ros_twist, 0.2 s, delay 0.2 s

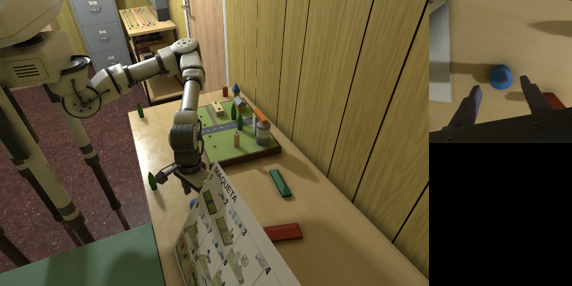R 540 -253 57, 1 0 -100, -59 81 0, 62. Base. Camera 557 -801 686, 8 78 -62, 98 -16 -8

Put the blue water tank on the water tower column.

twist: {linear: {x: -0.001, y: 0.005, z: -0.103}, angular: {x: 0.00, y: 0.00, z: 0.00}}
gripper: {position: 0.062}
cmd_vel: {linear: {x: 0.000, y: 0.000}, angular: {z: 0.00}}
